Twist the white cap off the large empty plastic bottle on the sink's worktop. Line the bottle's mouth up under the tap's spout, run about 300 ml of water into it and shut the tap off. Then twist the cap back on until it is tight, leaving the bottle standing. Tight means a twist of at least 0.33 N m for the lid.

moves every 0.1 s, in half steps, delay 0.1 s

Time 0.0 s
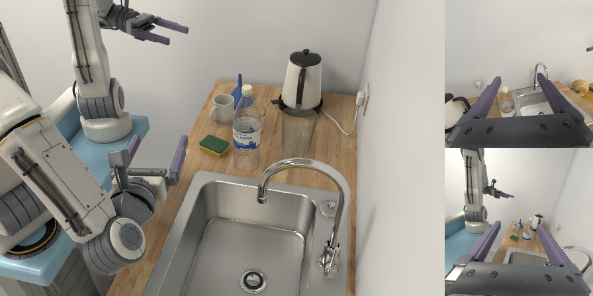C540 R470616398513507599599495488080e416566369 L469618511587507451451494413080e417563489

hold
L504504499
L512512500
L527530501500502498500
L543548502501504496500
L562570504501504496500
L578588503501506496500
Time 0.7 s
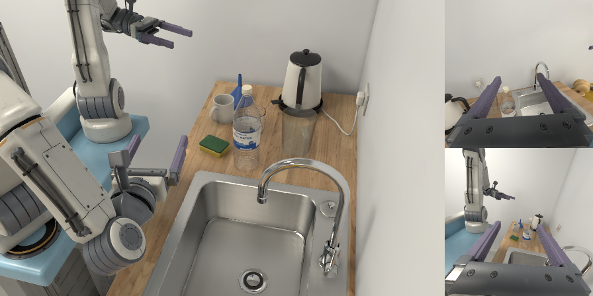C540 R470616398513507599599495488080e416566369 L472622511586506450450494413080e417564493

L590600503501506494500
L596606501501506494500
L596608503501506494500
L596608503503506495500
L592602502503504495500
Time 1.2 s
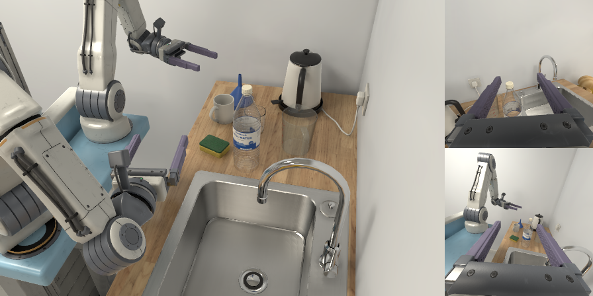C540 R470616398513507599599495488080e416566369 L490641511584502446446497416080e428573516

L582592502501504496500
L565574501501502496500
L545554501502502498500
L529532500
hold
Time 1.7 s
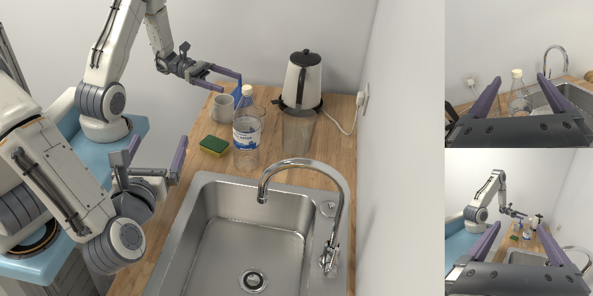C540 R470616398513507599599495488080e416566369 L505659512582500443443500418080e444588530

L506506501500500500500
hold
L500500500
hold
hold
L500500498500500500496
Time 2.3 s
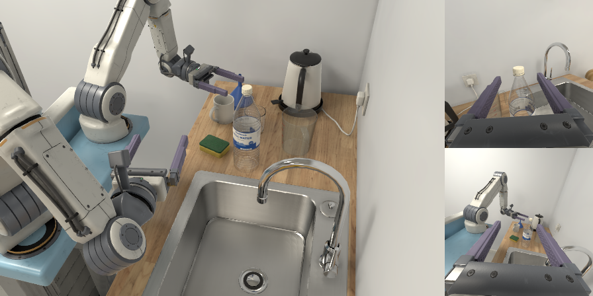C540 R470616398513507599599495488080e416566369 L507661512582500443443500418080e446590530

L505500495
L516502489500500500489
L532506477
L549510468500500500489
L559512460
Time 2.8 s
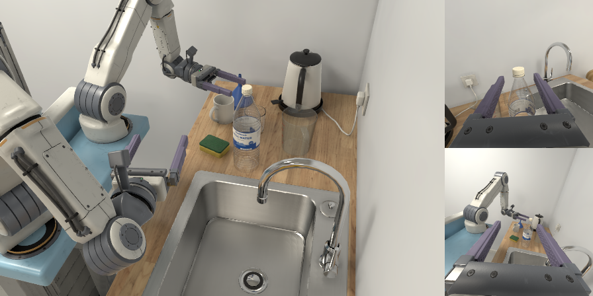C540 R470616398513507599599495488080e416566369 L510661510582500443443500418055e448590530

L561510457500500500496
L552508463
L538506474
L522504486
hold
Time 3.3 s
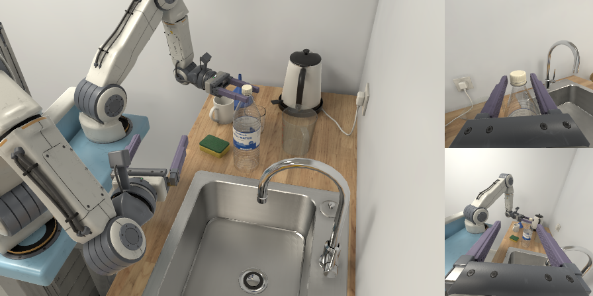C540 R470616398513507599599495488080e416566369 L521663502582500443443500418051e457592525

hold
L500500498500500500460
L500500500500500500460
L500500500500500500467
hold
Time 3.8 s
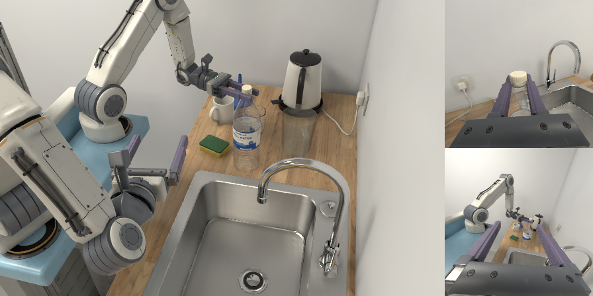C540 R470616398513507599599495488080e416566369 L522663502582500443443500418027e458592525

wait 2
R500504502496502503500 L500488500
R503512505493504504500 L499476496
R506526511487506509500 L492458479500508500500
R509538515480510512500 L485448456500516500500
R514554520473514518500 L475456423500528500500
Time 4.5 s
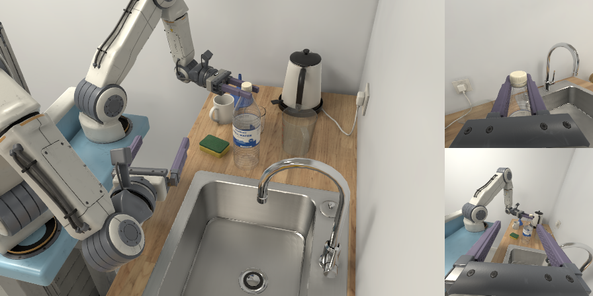C540 R471619399515512598599498486080e415566370 L521659500581500441441500419029e457590523

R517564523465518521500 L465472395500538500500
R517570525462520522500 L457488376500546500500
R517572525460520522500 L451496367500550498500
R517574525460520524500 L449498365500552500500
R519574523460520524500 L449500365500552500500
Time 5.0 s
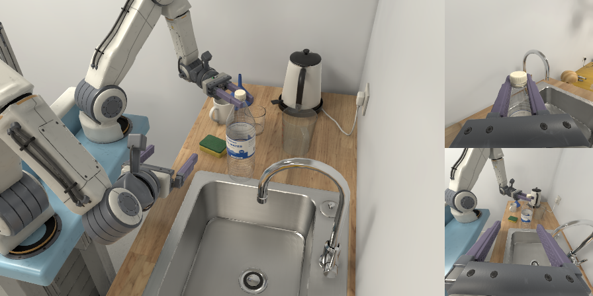C540 R474632404523537590596507473080e410564376 L514655478562500421421500438028e458584515

R517574523460522524500 L449506365500550500500
R516572521460522522500 L447514364500548500500
R515572524462522522500 L445530366500542500500
R514570522462520524500 L446548372500536500500
R514570522460520524500 L448570384500526500500
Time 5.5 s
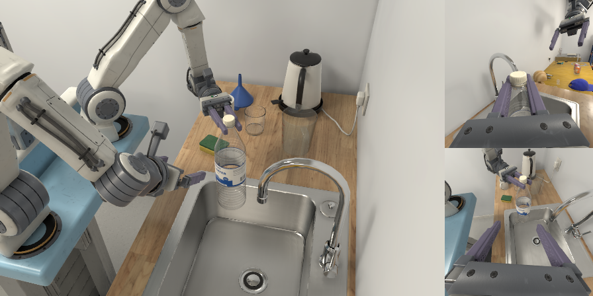C540 R477647409526564572589513457080e405563381 L503658451533500405405500467027e467585504

R514570522460520524495 L453588395500516500500
R515570524460520522500 L457600405
R515568524460520522497 L458608410
R515568524460522524500 L459612414502502500500
R515566524462522524495 L459612418
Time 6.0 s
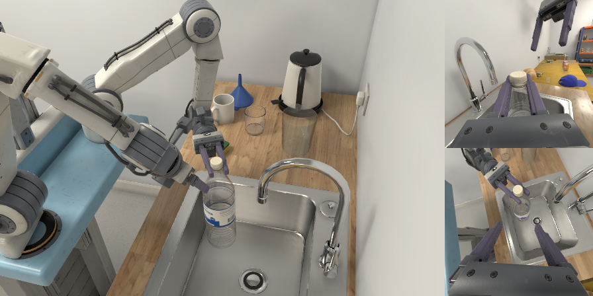C540 R480662413521586547580513441072e408563385 L494676430524499403403500476027e485601495

R515564524462522522500 L463602426
R515562526462522522494 L467588435
R513562526462520522500 L476566452
R513562526462520522496 L483546467
R511556522463520521500 L491526484
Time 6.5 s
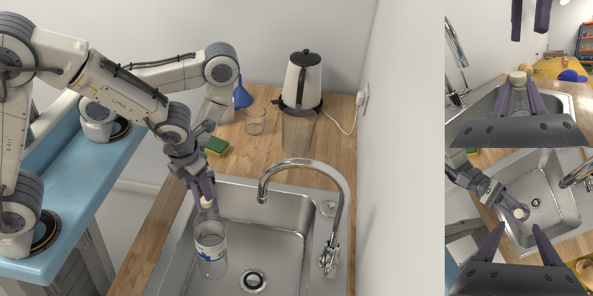C540 R483675419510597520568508428057e419566391 L488695416523500403403501477027e497624481

R510548518469518518500
R507536513476514513500
R504524509484510509500 L500500498
hold
R501506504496502503497
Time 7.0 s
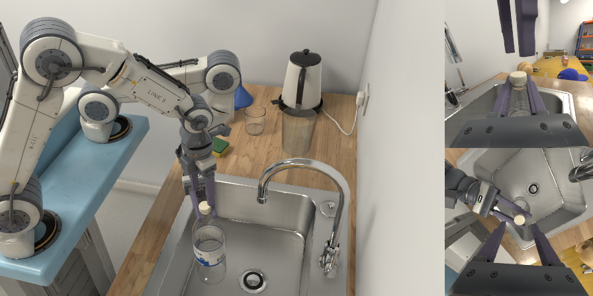C540 R485683422500600501560501420057e431572400 L487697415523500403403501477027e498628478

R500502500500500500497
hold
R500500500
hold
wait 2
R500510500
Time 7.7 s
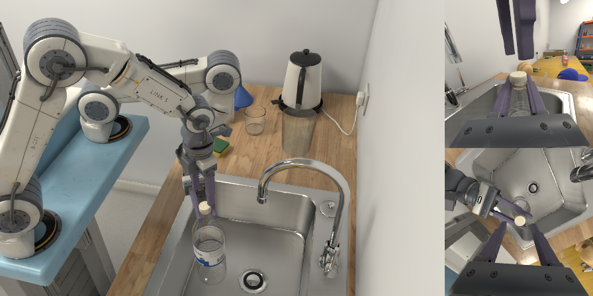C540 R485684422500600500560500420054e432573401 L487697415523500403403501477027e498628477

R500520498500500500494
R502538498
R501550496498500500494
R501550496
R500542498
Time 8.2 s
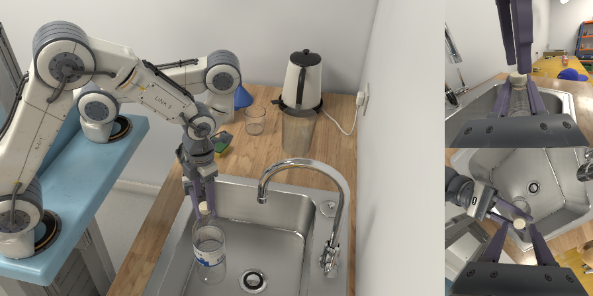C540 R485690422500600500560500420046e435575402 L487697415523500403403501477027e498628477

R500526498
R500514500
hold
R500500500500500500460
R500500500500500500460
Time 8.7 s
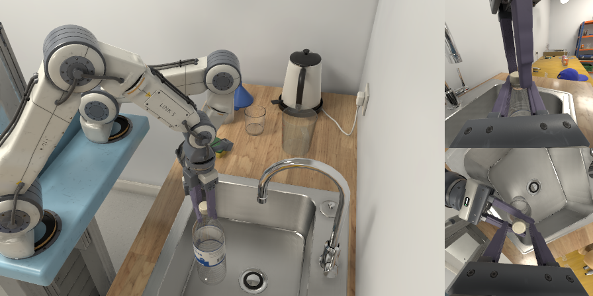C540 R485694421500600500560500420046e438577403 L487697415523500403403501477027e498628477

R500500500500500500460
R500500500500500500490
R500500500502500500490
R500500500502500500490
hold
R500498500500500500500
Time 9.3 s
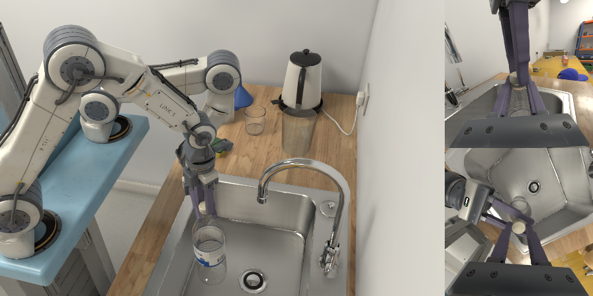C540 R485694421500600500560500420030e438577403 L487697415523501403403501477027e498628477

hold
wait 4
L500502500500500500510
R500500500 L500504500500500500507
L500506500
hold
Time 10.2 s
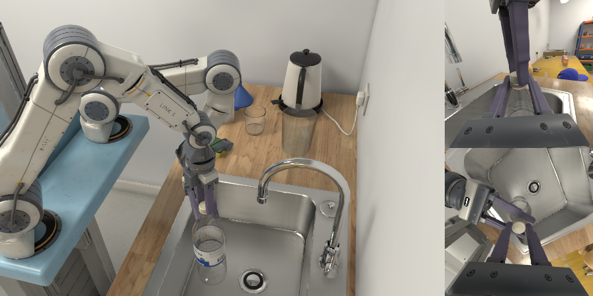C540 R485694421500600500560500420030e438577403 L487697415523500403403501477034e498628477

hold
hold
L500500500500500500466
hold
hold
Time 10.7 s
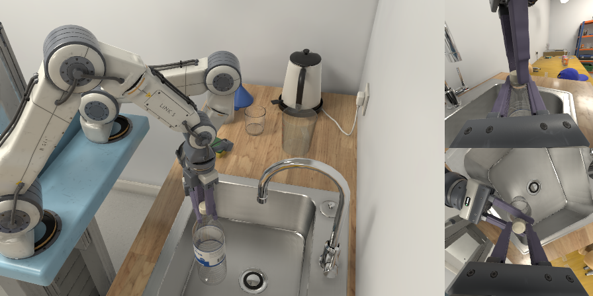C540 R485694421500600500560500420030e438577403 L487698415523500403403501477028e498629477

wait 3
R500500500500484500500
R500498500500466500500
R498498500500440500500
R498498500500416500500
R498498500500390500500
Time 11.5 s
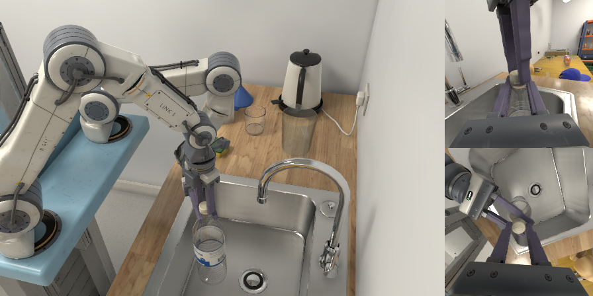C540 R485694421500600500574500433030e438577403 L487698415525500403403501475028e499629477

R500498500500370500500
R500498500500356500500
R500498502500352502500
R498498500500350502500
R498498500500350502500
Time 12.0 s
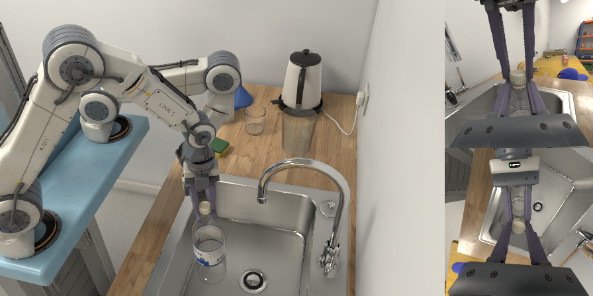C540 R485694421500600499598500518030e438577403 L487698415523501403403500477028e498629477

R498498500500350502500
R498498500500352502500
R498498500501352504500
R498498500501350504500
R498498500501350504500
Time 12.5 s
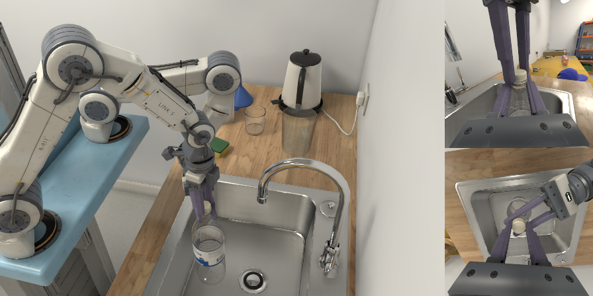C540 R485694421501600500534500594030e438577403 L487698415523501403403500477028e498629478

R498498500500350502500
R498498500498350502500
R498498500498350502500
R498498500498350502500
R498498498498350502500
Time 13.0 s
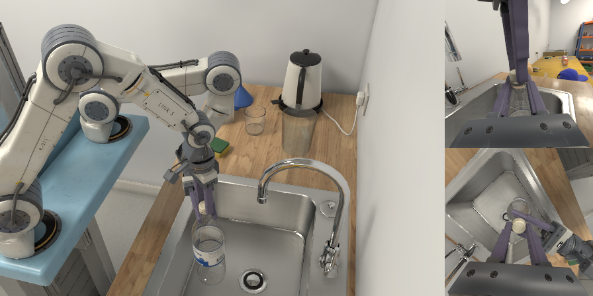C540 R485694421501600500436501577030e438577403 L487698415523500403403500477028e499629477

R498498498498350502500
R500498498498350502500
R500498498498350502500 L500500500
R500498500498350502500
R498498500498350502500
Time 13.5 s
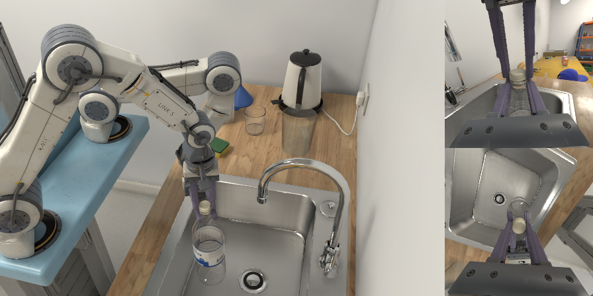C540 R485693421501600500401501483030e438576403 L487698415523500403403500477028e499629477

R500498500498352500500
R500498500498362500500
R500498500498380500500
R500498500500416500500
R500496500
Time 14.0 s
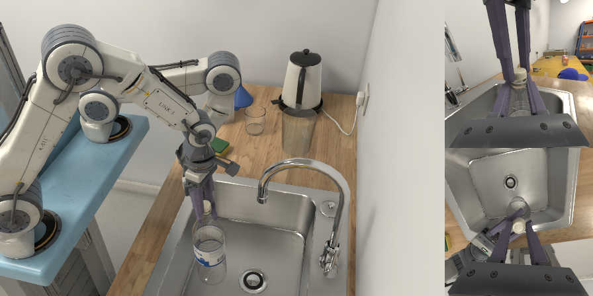C540 R485693421500600500456500410030e438577403 L487698415523500403403501477028e498629477

R500494500
R500494500
R500494500
hold
hold
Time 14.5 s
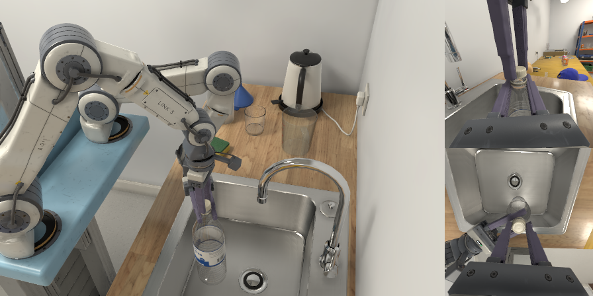C540 R485692421500600500469500405030e437576403 L487698415523500403403501477028e499629477

hold
R500490500
R500480498
R506462491502506500500
R517454480504514497500
R530458466507526495500
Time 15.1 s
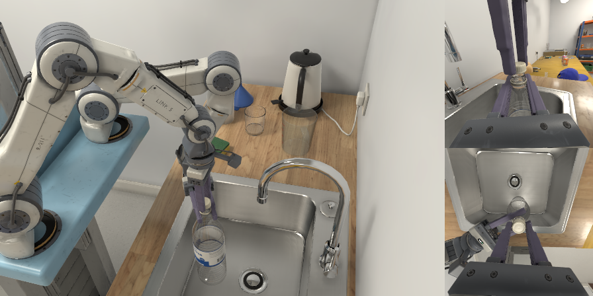C540 R485689421500600500468500405030e436575402 L487698415523500403403501477028e498629477

R539472451509534492500
R548484442510540490500
R553490437512544487500
R555490436512544487500 L504498499
R555492436512546487500 L510498500
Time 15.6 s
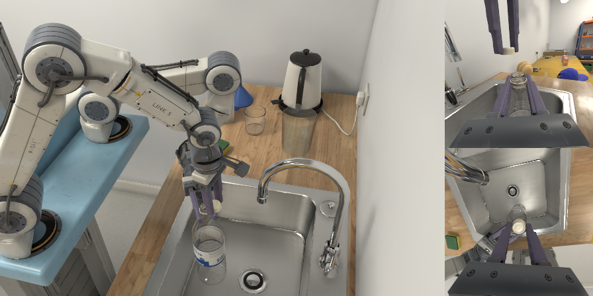C540 R493684412506600506448508415030e434573395 L487698415523500403403501477028e499629477

R559492437512546487500 L522498498
R562496441512546487500 L532500498
R566496444512544489500 L546500497
R572498449510544490500 L558498497
R579500456510544488500 L573498498
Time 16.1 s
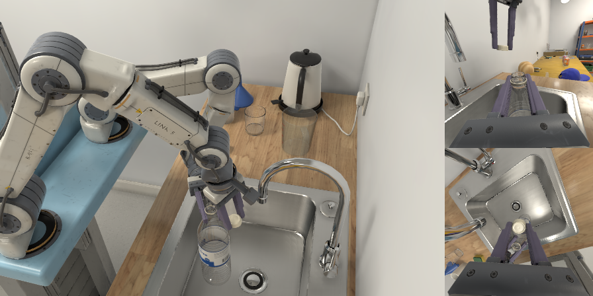C540 R505682399517598511425520437030e437574389 L491698414523500403403501477028e498627477

R586504463512546487500 L583498496498500502500
R596506469512546487500 L591498496
R605510475512546487500 L591498494
R613512484512546487500 L587498495
R620516489512544487500 L576498495
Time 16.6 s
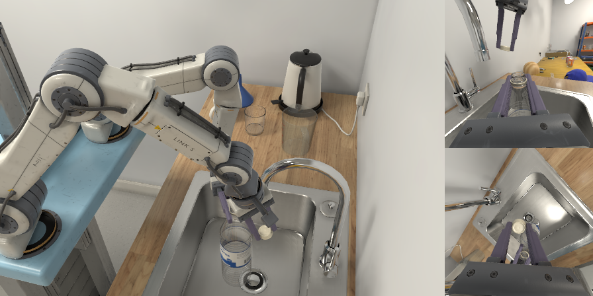C540 R523683392528595511411530466030e445580385 L508697414523500403403499477028e498624476

R623516494512544487500 L565498497
R625518494512544487500 L553498498
R626518496512544487500 L536498499
R622516496512544487500 L524500499
R611516494512540487500 L514500499
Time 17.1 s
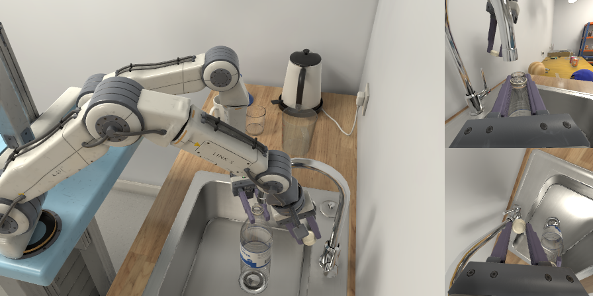C540 R548686390539592508408539497030e459593385 L521697413523500403403499477028e498624475

R595512496510534490500
R571510496507526493500
R548506497505518493500
R526502499
hold
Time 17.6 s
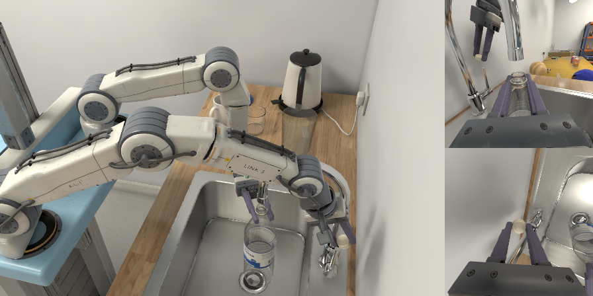C540 R566689389546589505413544521030e468608386 L522697413523500403403499477028e498625475

R504500499500502500500
hold
hold
hold
hold
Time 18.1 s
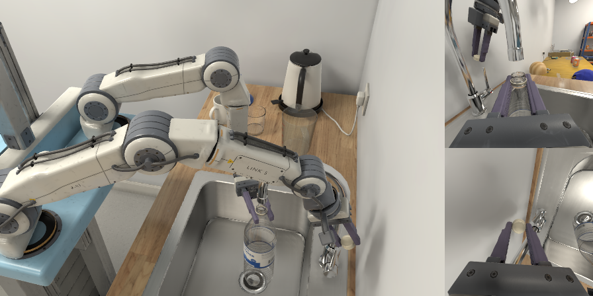C540 R568689389546588504413544523030e469609386 L522697413523500403403499477028e498625475

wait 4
R506510501
R515520501
R518532500
R521534502
R515534501
R507528503
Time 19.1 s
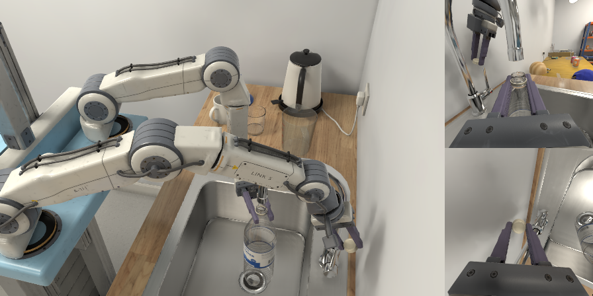C540 R570693389546589504413544523030e471614386 L522697413523500403403499477028e498625475

R495520505
R483510507
R471508508
R460508512501500504500
R456512513
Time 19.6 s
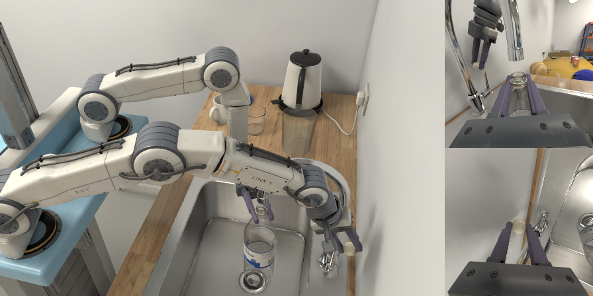C540 R570697390547588504414545523030e471615387 L522697413523500403403499477028e498625475

R454514513501500506500
R456516513
R460518512
R469518508
R477514507
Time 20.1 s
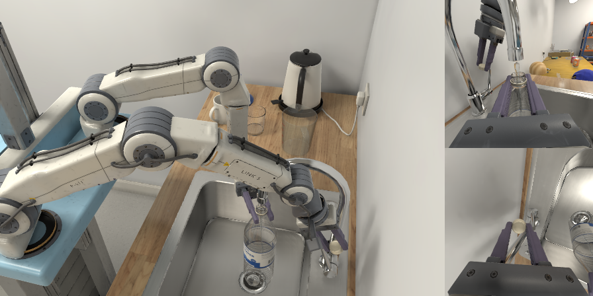C540 R562698392546589504413544523030e468608387 L522697413523500403403499477028e498625475

R491510504
R498506500
R498496500 L500498500
R492488500
R478470500500500502500
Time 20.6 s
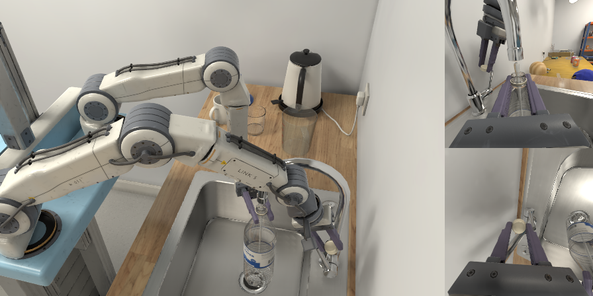C540 R560699392545589504413543523030e467606388 L522697413523500403403499477028e498625475

R458460504
R429474514501500504500
R407502526499500504500
R404534529499502506500
R418558526
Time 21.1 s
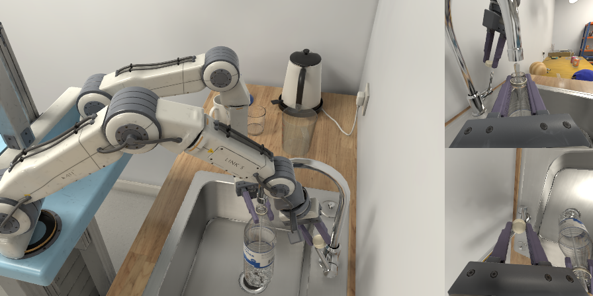C540 R551694394544590504412542523030e461597389 L522697413523500403403499477028e498624475

R456570515
R493572504500500502500
R514560497
R516542497
R510524498
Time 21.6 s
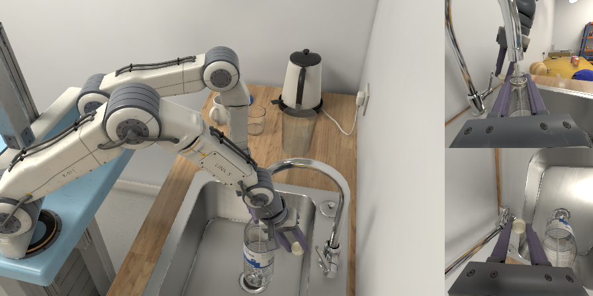C540 R543707397542591504411540524030e463599391 L522697413523500403403499477028e498624475

hold
hold
hold
hold
hold
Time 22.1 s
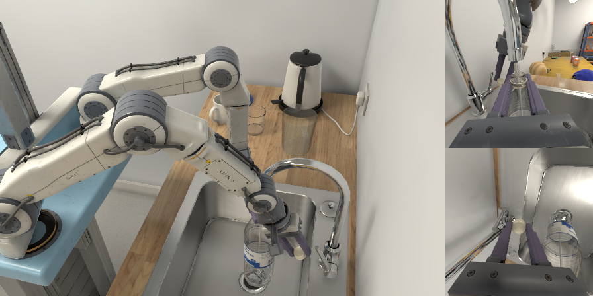C540 R544710397542591504411540523030e464601391 L522697413523500403403499477028e498624475

hold
hold
hold
hold
hold
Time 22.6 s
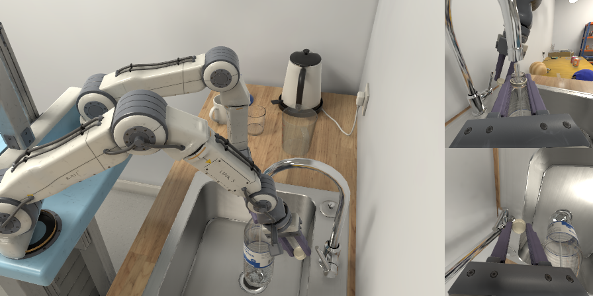C540 R544710397542591504411540523030e464601391 L522697413523500403403499477028e498624475

hold
hold
hold
hold
hold
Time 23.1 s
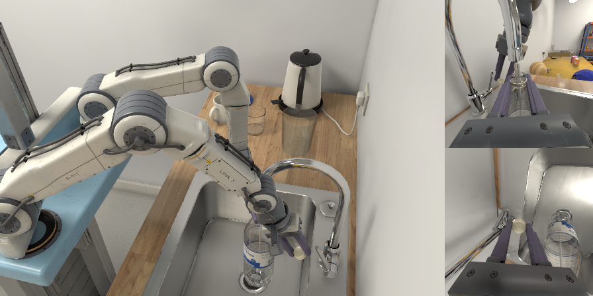C540 R544710397542591504411540523030e464601391 L522697413523500403403499477028e498624475

hold
hold
hold
hold
hold
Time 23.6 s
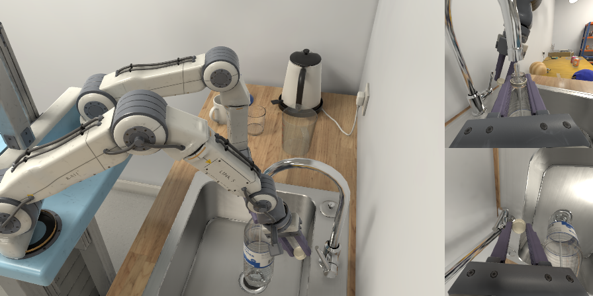C540 R544710397542591504411540523030e464601391 L522697413523500403403499477028e498624475

hold
hold
hold
hold
hold
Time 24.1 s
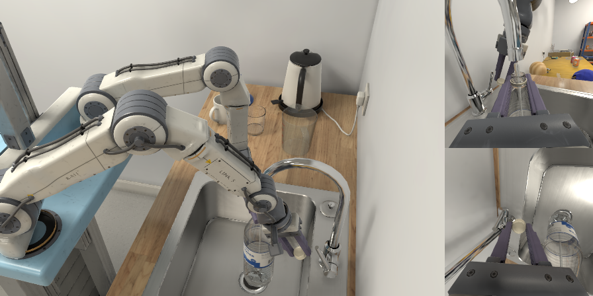C540 R544710397542591504411540523030e464601391 L522697413523500403403499477028e498624475

hold
hold
hold
hold
hold
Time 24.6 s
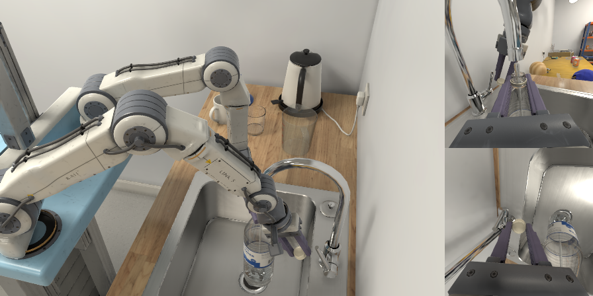C540 R544710397542591504411540523030e464601391 L522697413523500403403499477028e498624475

hold
hold
hold
hold
hold
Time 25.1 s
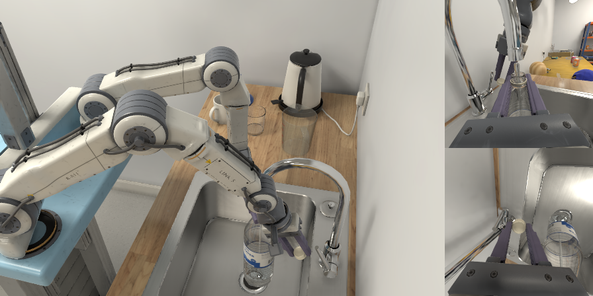C540 R544710397542591504411540523030e464601391 L522697413523500403403499477028e498624475

hold
hold
hold
hold
hold
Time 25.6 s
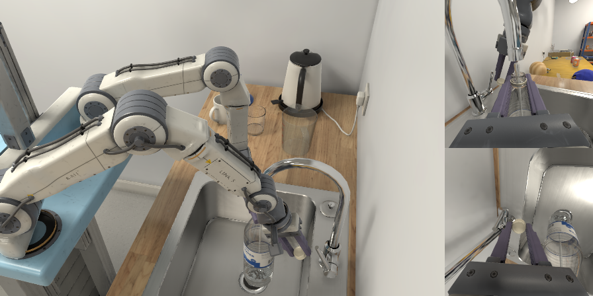C540 R544710397542591504411540523030e464601391 L522697413523500403403499477028e498624475

hold
R509494496
R521488492
R527484491500500498500
R529484490499500496500
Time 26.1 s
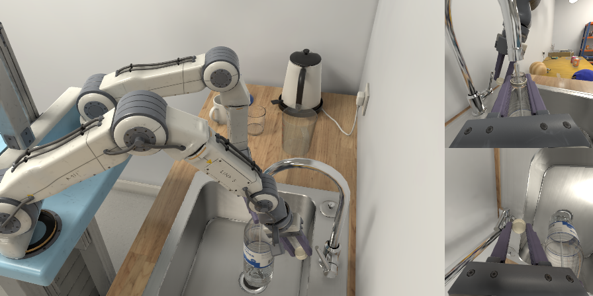C540 R545709396542591504411540523030e464602390 L522697413523500403403499477028e498624475

R529486492
R533486491501500494500
R537486491
R537490491500498492500
R535492491
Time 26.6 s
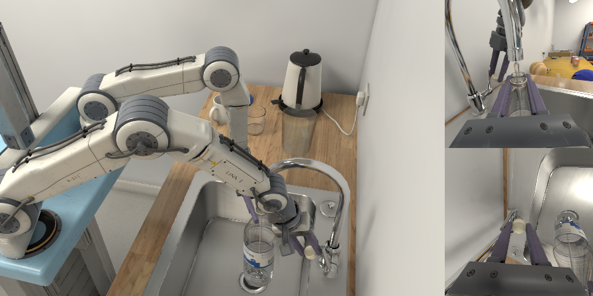C540 R550707395543590504412541523030e465603389 L522697413523500403403499477028e498624475

R531494492
R525496493499500496500
R521498494499500496500
R517500495
R514500497
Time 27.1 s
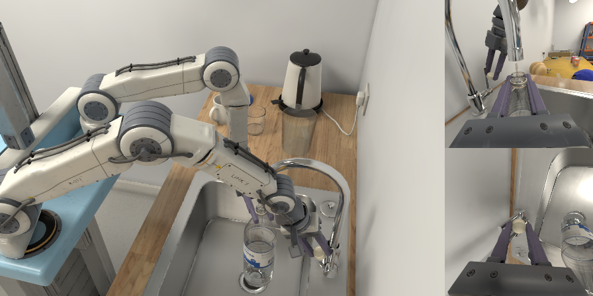C540 R555706393546589504413544523030e467606388 L522697413523500403403499477028e498624475

R510500498
hold
hold
hold
hold
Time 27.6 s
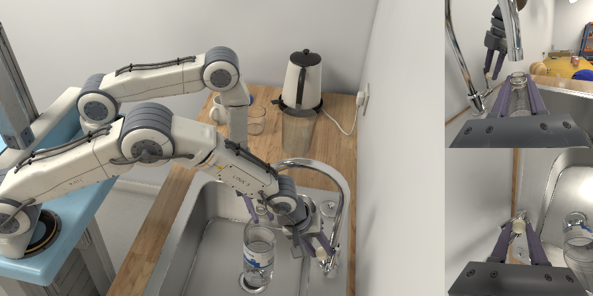C540 R556706393546589504413544523030e467607388 L522697413523500403403499477028e498625475

hold
hold
hold
hold
hold
